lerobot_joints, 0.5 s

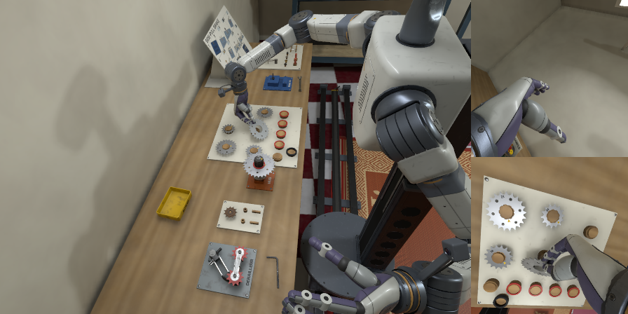R joints 71 44 -92 83 90 -78 64, 492 -213 62, -69 33 -65, 58 -28 -76, 0, tips 16 40 124, 25 51 125, 8 52 125, -10 42 57, -22 41 52. L joints -44 13 81 135 114 -22 29, 257 538 448, 95 -30 14, -24 -91 -35, 96, tips 15 12 123, 21 -106 124, 4 -106 125, -13 -107 122, -28 -104 102. Torso joints 778. Base. Camera 287 715 890, 21 -64 -74, -97 -21 -9
{"right_j1.pos": 70.9, "right_j2.pos": 44.0, "right_j3.pos": -92.2, "right_j4.pos": 82.8, "right_j5.pos": 89.8, "right_j6.pos": -78.3, "right_j7.pos": 63.7, "right_grip.pos": 0, "right_thumb_x.pos": 15.7, "right_thumb_y.pos": 40.1, "right_thumb_z.pos": 124.1, "right_index_x.pos": 24.9, "right_index_y.pos": 50.9, "right_index_z.pos": 125.0, "right_middle_x.pos": 8.4, "right_middle_y.pos": 51.7, "right_middle_z.pos": 125.4, "right_ring_x.pos": -10.2, "right_ring_y.pos": 41.6, "right_ring_z.pos": 56.6, "right_little_x.pos": -21.7, "right_little_y.pos": 41.1, "right_little_z.pos": 51.5, "left_j1.pos": -43.8, "left_j2.pos": 12.7, "left_j3.pos": 81.0, "left_j4.pos": 134.7, "left_j5.pos": 114.0, "left_j6.pos": -22.3, "left_j7.pos": 29.3, "left_grip.pos": 100, "left_thumb_x.pos": 15.0, "left_thumb_y.pos": 12.0, "left_thumb_z.pos": 123.1, "left_index_x.pos": 21.1, "left_index_y.pos": -105.6, "left_index_z.pos": 124.2, "left_middle_x.pos": 4.0, "left_middle_y.pos": -106.2, "left_middle_z.pos": 125.3, "left_ring_x.pos": -12.6, "left_ring_y.pos": -106.9, "left_ring_z.pos": 121.5, "left_little_x.pos": -28.1, "left_little_y.pos": -104.4, "left_little_z.pos": 102.2, "t1.pos": 778.1, "forward.pos": 0.0, "left.pos": 0.0, "turn_left.pos": 0.0}

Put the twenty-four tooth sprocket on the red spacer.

{"right_j1.pos": 72.6, "right_j2.pos": 46.5, "right_j3.pos": -92.0, "right_j4.pos": 89.7, "right_j5.pos": 86.9, "right_j6.pos": -78.4, "right_j7.pos": 68.6, "right_grip.pos": 0, "right_thumb_x.pos": 19.1, "right_thumb_y.pos": 64.7, "right_thumb_z.pos": 113.0, "right_index_x.pos": 20.9, "right_index_y.pos": 40.2, "right_index_z.pos": 120.4, "right_middle_x.pos": 5.4, "right_middle_y.pos": 39.8, "right_middle_z.pos": 118.6, "right_ring_x.pos": -10.1, "right_ring_y.pos": 42.5, "right_ring_z.pos": 55.8, "right_little_x.pos": -21.4, "right_little_y.pos": 41.5, "right_little_z.pos": 51.0, "left_j1.pos": -43.9, "left_j2.pos": 12.7, "left_j3.pos": 80.9, "left_j4.pos": 134.7, "left_j5.pos": 114.0, "left_j6.pos": -22.2, "left_j7.pos": 29.3, "left_grip.pos": 100, "left_thumb_x.pos": 15.0, "left_thumb_y.pos": 11.9, "left_thumb_z.pos": 123.1, "left_index_x.pos": 21.1, "left_index_y.pos": -105.6, "left_index_z.pos": 124.2, "left_middle_x.pos": 4.0, "left_middle_y.pos": -106.2, "left_middle_z.pos": 125.3, "left_ring_x.pos": -12.6, "left_ring_y.pos": -106.9, "left_ring_z.pos": 121.5, "left_little_x.pos": -28.2, "left_little_y.pos": -104.4, "left_little_z.pos": 102.2, "t1.pos": 778.1, "forward.pos": 0.0, "left.pos": -0.1, "turn_left.pos": 0.0}
